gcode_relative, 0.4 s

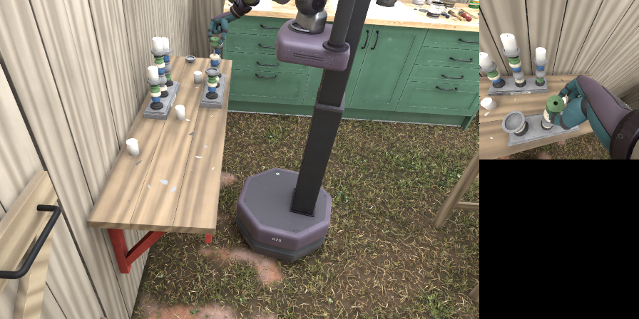R 449 -69 1060, 11 39 -92, 96 -29 0, 22, tips 15 20 124, 15 69 126, 7 45 62, -10 43 56, -22 42 51. Base. Camera -2 1367 1625, 16 -75 -64, -97 -25 6

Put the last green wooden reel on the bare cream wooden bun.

G91 G1 X0.1 Y0.1 Z-12.2 A0.0 B0.0 C0.0 S6.8
